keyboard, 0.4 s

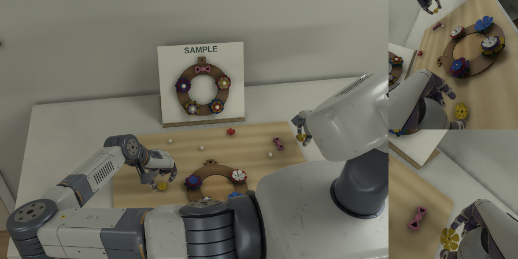R 383 941 907, 0 100 1, -15 -1 99, 23, tips 15 19 125, 15 72 125, 7 43 71, -10 40 63, -21 39 57. L -69 966 731, 0 100 0, -86 0 -51, 23, tips 15 -20 125, 15 -74 125, 7 -43 74, -10 -40 66, -22 -39 60. Base. Camera 1006, 2 71 70, 100 -3 0

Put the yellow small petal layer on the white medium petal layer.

R> a62 r18 s61 q6 x15 L> f12
